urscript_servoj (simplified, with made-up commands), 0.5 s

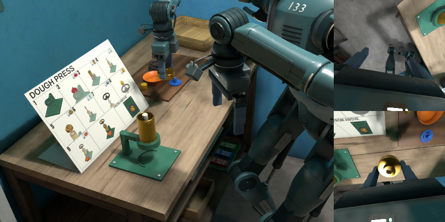R joints 87 59 -89 118 -92 90 -86, 401 -238 161, 0 -1 -100, -57 -82 1, 59. L joints 99 57 -80 119 -77 103 -116, 377 225 275, 0 0 -100, 0 -100 0, 110. Torso joints 386. Base. Camera 660 873 767, -18 -81 -56, -96 27 -8
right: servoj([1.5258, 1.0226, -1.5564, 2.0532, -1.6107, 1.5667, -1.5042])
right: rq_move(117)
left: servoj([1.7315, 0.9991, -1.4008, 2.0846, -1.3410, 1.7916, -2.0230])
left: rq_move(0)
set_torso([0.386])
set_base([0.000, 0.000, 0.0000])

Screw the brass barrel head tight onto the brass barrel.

right: servoj([1.5869, 0.5715, -1.5018, 1.7136, -1.5504, 1.6464, -2.0871])
right: rq_move(140)
left: servoj([1.7312, 1.0000, -1.4005, 2.0859, -1.3409, 1.7908, -2.0226])
